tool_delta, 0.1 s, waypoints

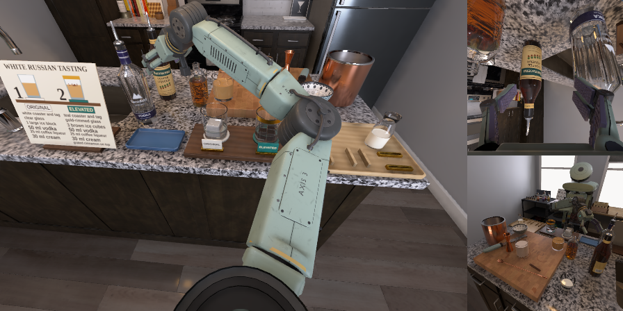R -243 228 676, -57 57 60, -72 0 -69, 98. Base. Head 5 45. Camera 427, 0 71 71, 100 0 0

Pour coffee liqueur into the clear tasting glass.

R476459553499500499500 B500500500 E503497
